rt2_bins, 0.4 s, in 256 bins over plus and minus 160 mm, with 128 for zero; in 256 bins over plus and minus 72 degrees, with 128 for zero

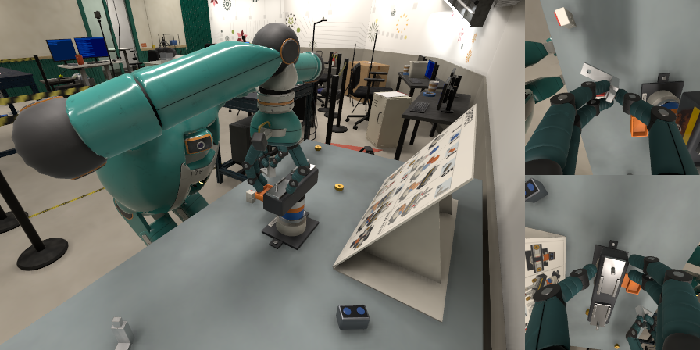R 485 -206 167, 1 0 -100, -99 -11 -1, 42, tips 0 -30 146, 12 29 147, -12 29 147. L 393 -26 113, 0 0 -100, 96 -30 0, 1, tips 0 10 144, 12 -11 146, -12 -5 145. Base. Camera 652 -601 433, -38 78 -50, 90 43 -2

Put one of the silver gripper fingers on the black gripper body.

0 113 47 114 128 128 193 216 128 136 125 128 123 126 128 123 126 149 103 161 129 128 64 255 128 128 128 128 128 128 128 128 128 128 128 128
